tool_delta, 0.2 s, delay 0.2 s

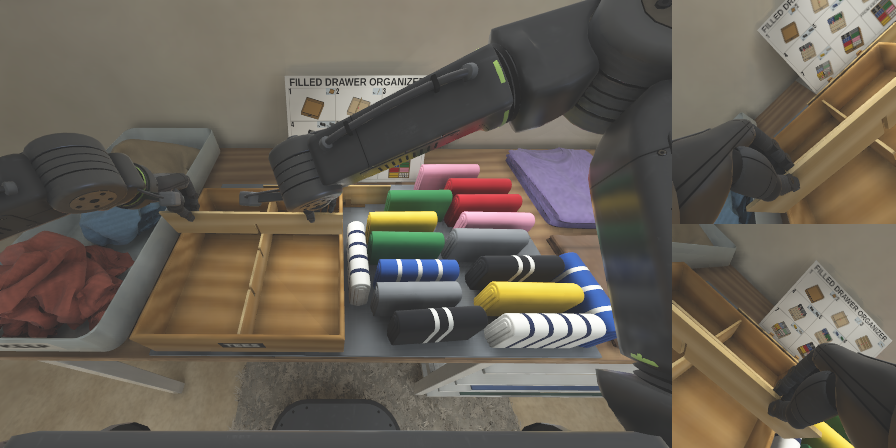R -45 359 322, 0 100 1, 1 -1 100, 1, tips 13 31 105, 18 44 106, 4 45 105, -10 44 103, -23 41 92. L -276 360 324, 0 100 1, -1 1 -100, 0, tips 13 -32 105, 17 -45 105, 4 -45 105, -10 -45 102, -23 -42 92. Base. Head 0 50. Camera 549, 0 77 64, 100 0 0

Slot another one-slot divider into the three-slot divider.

R508486515501500500499t502517493i499492497m500498499r500496499l500499500 L492515514499500500500t502482494i500506498m500505497r501504498l500501500 B500500500
